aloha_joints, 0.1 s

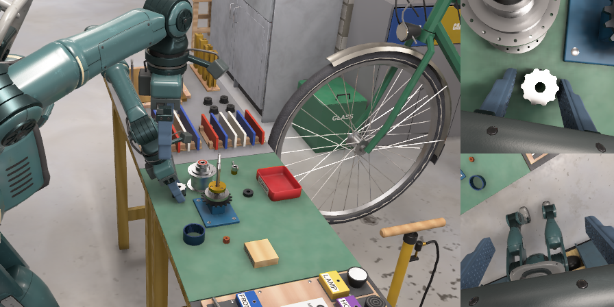R joints 150 22 -120 84 -36 97 -130, 402 -109 414, 0 0 -100, 0 -100 0, 110. L joints 99 65 -125 126 -131 60 84, 423 284 16, 41 6 -91, 15 -99 0, 50. Torso joints 404. Base. Camera 430 -971 904, 8 85 -52, 100 -6 7
[1.730, 1.139, -2.187, 2.202, -2.278, 1.056, 1.459, 0.46, 2.626, 0.383, -2.090, 1.466, -0.635, 1.692, -2.263, 1.00, 0.404, 0.000, 0.000, 0.000]

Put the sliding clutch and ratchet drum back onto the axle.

[1.734, 1.141, -2.186, 2.206, -2.276, 1.058, 1.459, 0.46, 2.627, 0.381, -2.089, 1.461, -0.633, 1.697, -2.265, 1.00, 0.404, 0.000, 0.000, 0.000]
